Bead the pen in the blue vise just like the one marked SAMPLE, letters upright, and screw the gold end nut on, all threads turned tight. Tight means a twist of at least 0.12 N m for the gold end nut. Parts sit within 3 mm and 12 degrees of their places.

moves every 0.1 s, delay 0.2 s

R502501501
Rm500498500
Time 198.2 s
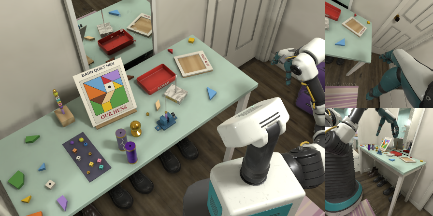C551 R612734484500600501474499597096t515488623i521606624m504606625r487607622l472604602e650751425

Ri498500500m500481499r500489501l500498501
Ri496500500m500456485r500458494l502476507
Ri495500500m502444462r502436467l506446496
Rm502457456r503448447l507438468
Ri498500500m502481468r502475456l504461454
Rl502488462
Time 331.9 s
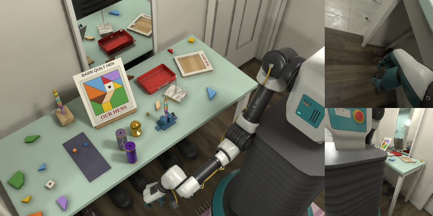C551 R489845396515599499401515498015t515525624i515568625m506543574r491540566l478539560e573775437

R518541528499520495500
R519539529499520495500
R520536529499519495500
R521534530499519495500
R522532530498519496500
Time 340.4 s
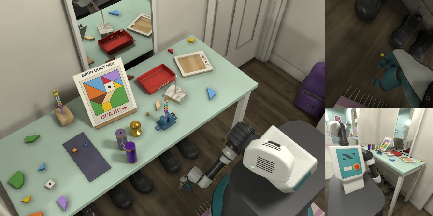C551 R531970469524593472441537572015t515525624i515568625m506543574r491540566l478539560e591863483

hold
R501502501500500500500
hold
hold
Rt500497501i500505502m500500504
Rt500486502i501514502m499502518
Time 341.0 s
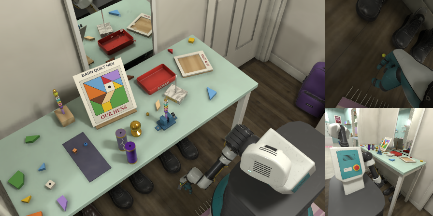C551 R530971469524593471441537572015t515525624i515568625m506543574r491540566l478539560e591863483

Rt500473501i504526501m498521540
Rt500468498i508530498m498546546
Rt500475497i506523497m500554532
Ri505512497m502539512
Rm502524501
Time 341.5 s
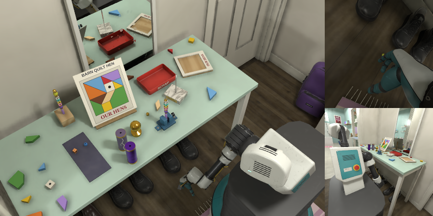C551 R530971469524593471441537572091t515491624i522603625m505590626r491540566l478539560e591863483

hold
R501501500
B496495500
B488485500
B481476500
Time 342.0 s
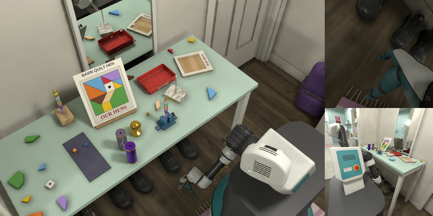C551 R531971469524593472441537572096t515488623i524605624m506606625r491540566l478539560e591863484

B479473500
B482478500
B490487500
hold
hold
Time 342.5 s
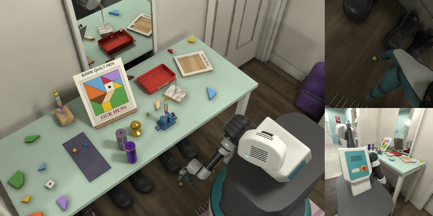C551 R531971483524593471441538572096t515488623i524605624m506606625r491540566l478539560e591863498

hold
hold
R495510505498500499500
R490518511497501498500
R488521513497501498500
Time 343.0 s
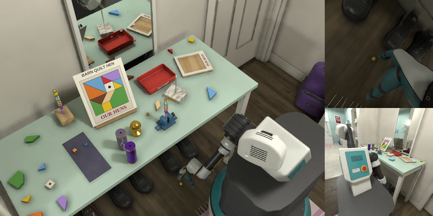C551 R530972484525592470442538572096t515488623i524605624m506606625r491540566l478539560e589863497

R490518511
R494511507499500499500
hold
hold
hold
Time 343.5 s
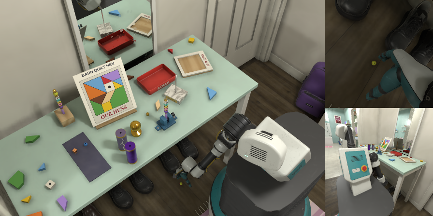C551 R526979488527590467443543571096t515488623i524605624m506606625r491540566l478539560e581866494

hold
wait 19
R500508499
R501516499
R501520499
R501519500
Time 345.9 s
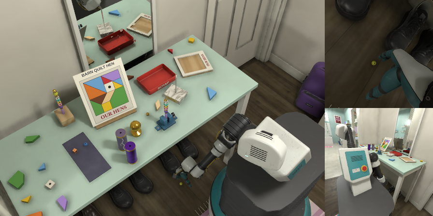C551 R526981488527591467443542571096t515488623i524605624m506606625r491540566l478539560e580867492

R501518499
R501516500
R500510500
hold
R500501500
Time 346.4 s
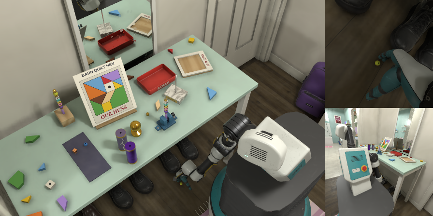C551 R526990488527590467443543571096t515488623i524605624m506606625r491540566l478539560e574870483

hold
hold
R500503500
R500504500
R500504500
R500504500
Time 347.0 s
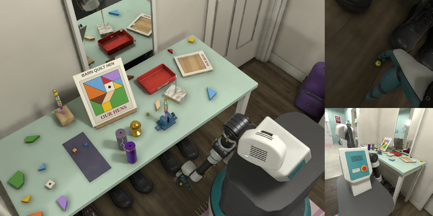C551 R526991488527591467443542571096t515488623i524605624m506606625r491540566l478539560e573871482

R500504500
R500504500
R500504500
R500500500
R501500499m500502500
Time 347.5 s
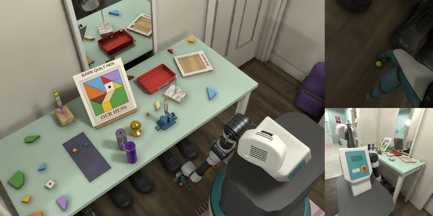C551 R526992488527591468443542571096t515488623i524605624m506604625r491540566l478539560e571871480

hold
hold
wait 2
R500500499499500501500m501500500
R500499498
R502499497
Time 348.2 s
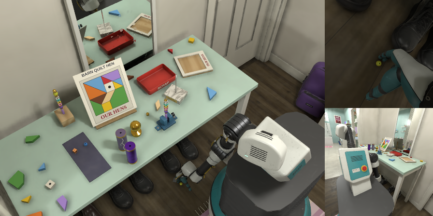C551 R526992488527591467443542571096t515488623i524605624m506606625r491540566l478539560e572871481

R503500496
R505501495499500499500
R505500494498500499500
R507500492497500498500
R508499490496499497500
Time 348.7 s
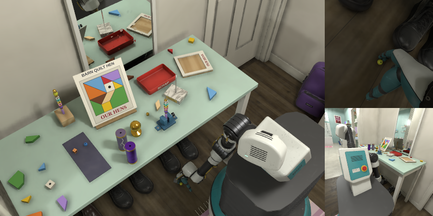C551 R528991485527590465443544570096t515488623i524605624m507606625r491540566l478539560e574871482

R508499489496500496500
R509498490496500496500
R509499489495500496500
R509499490495500496500
R508499490495500497500
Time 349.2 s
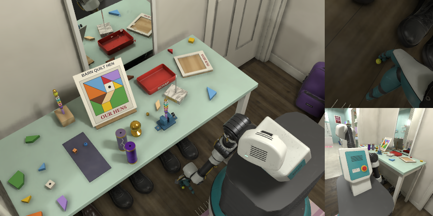C551 R532990480532586460446551567096t515488623i524605624m507606625r491540566l478539560e577870483

R509498490496500497500
R509499489496500496500
R508499488495500496500
R508499489495500496500
R509499490495500496500
